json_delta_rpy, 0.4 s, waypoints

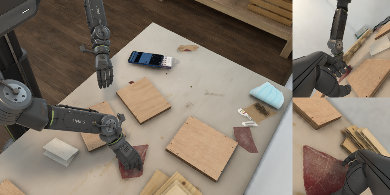R 600 -13 10, 0 0 -100, 100 0 0, 49, tips 12 -3 104, 12 80 105, 5 37 62, -8 34 55, -18 33 50. L 334 149 97, 40 -40 -82, -58 59 -57, 26, tips 12 -20 104, 18 -58 105, 4 -58 105, -10 -59 102, -23 -61 92. Camera 865 -380 978, -32 52 -79, 81 58 5

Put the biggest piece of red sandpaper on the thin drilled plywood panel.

{"right": {"position": {"x": -1.1, "y": -0.9, "z": -5.9}, "rotation": {"roll": -0.1, "pitch": -0.1, "yaw": 0.0}, "grip": 0.12, "thumb": {"thumb_x": 1.8, "thumb_y": 27.0, "thumb_z": -1.1}, "index": {"index_x": 1.9, "index_y": -26.2, "index_z": -1.0}, "middle": {"middle_x": 0.0, "middle_y": 0.0, "middle_z": -4.3}, "ring": {"ring_x": 0.0, "ring_y": 0.0, "ring_z": -3.0}, "little": {"little_x": 0.8, "little_y": 0.1, "little_z": -3.5}}, "left": {"position": {"x": 0.2, "y": -0.3, "z": 0.1}, "rotation": {"roll": 0.0, "pitch": 0.1, "yaw": 0.0}, "thumb": {"thumb_x": -0.3, "thumb_y": 0.4, "thumb_z": 0.0}, "index": {"index_x": 0.0, "index_y": -0.1, "index_z": 0.0}, "middle": {"middle_x": 0.0, "middle_y": -0.1, "middle_z": 0.0}, "little": {"little_x": 0.0, "little_y": -0.2, "little_z": 0.0}}}
